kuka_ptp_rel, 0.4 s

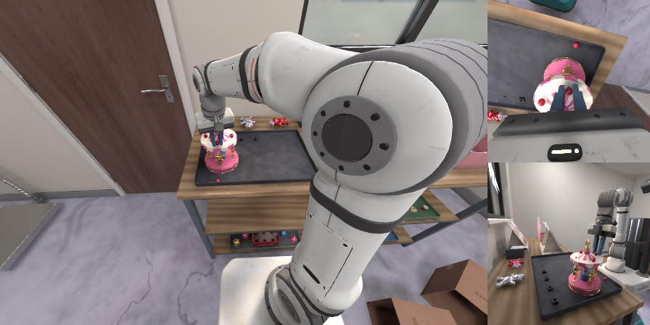R joints -30 4 103 -2 63 12, 471 225 159, 16 5 -99, -32 95 0, 15. Torso joints 334. Base. Camera 5 147 518, 71 -3 -71, -4 -100 0

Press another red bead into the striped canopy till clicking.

PTP_REL {A1 0.09, A2 0.12, A3 0.63, A4 0.06, A5 -0.80, A6 -0.08}
GRIP(0.0)
